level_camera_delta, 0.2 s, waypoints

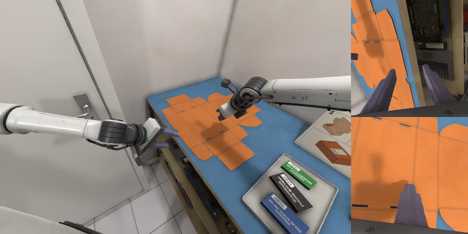R 223 418 461, -4 87 49, 88 -21 43, 0. L -21 437 342, 56 70 45, -64 71 -30, 56. Base. Camera 1333, 0 67 74, 100 0 0

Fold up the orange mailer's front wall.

R501509499500500500501 L500500500500500500500 B500500500
